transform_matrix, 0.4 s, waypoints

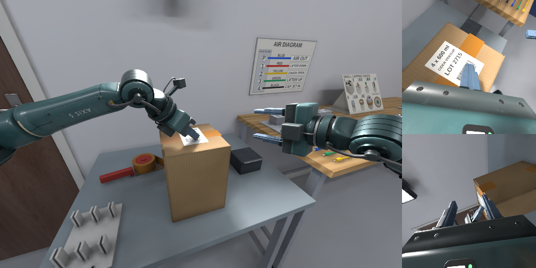R 512 -66 334, 64 74 -20, -19 -9 -98, 58. L 505 116 285, 53 -43 -73, -65 -76 -1, 0. Base. Head 11 26. Camera 119 18 485, 88 18 -44, 20 -98 0
right matrix: 0.746 -0.192 0.638 0.512 -0.661 -0.092 0.745 -0.066 -0.084 -0.977 -0.196 0.334; gripper: 0.058
left matrix: 0.551 -0.646 0.529 0.505 -0.479 -0.763 -0.434 0.116 0.684 -0.014 -0.729 0.285; gripper: 0.000
base: 0.000 0.000 0.000
head: 0.199 0.457

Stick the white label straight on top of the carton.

right matrix: 0.740 -0.194 0.644 0.520 -0.667 -0.091 0.739 -0.077 -0.084 -0.977 -0.197 0.338; gripper: 0.060
left matrix: 0.555 -0.651 0.518 0.491 -0.483 -0.759 -0.438 0.109 0.678 -0.007 -0.735 0.282
